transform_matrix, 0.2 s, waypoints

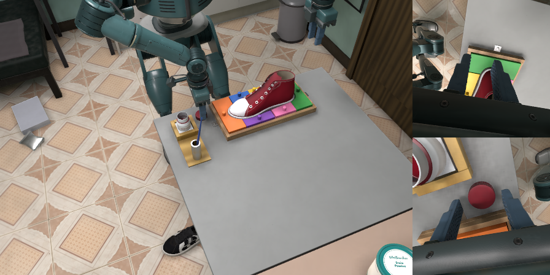R 409 -65 764, 0 0 -100, -99 10 0, 56. L 402 351 922, -1 0 -100, 100 -1 -1, 30. Base. Camera 1222 -303 1647, -61 19 -77, 36 93 -6
right matrix: -0.104 -0.995 -0.001 0.409 -0.995 0.104 -0.001 -0.065 0.001 0.001 -1.000 0.764; gripper: 0.056
left matrix: 0.007 1.000 -0.005 0.402 1.000 -0.007 0.004 0.351 0.004 -0.005 -1.000 0.922; gripper: 0.030
base: 0.000 0.000 0.000

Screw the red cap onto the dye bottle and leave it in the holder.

right matrix: -0.104 -0.995 0.001 0.407 -0.995 0.104 0.002 -0.064 -0.002 0.000 -1.000 0.748
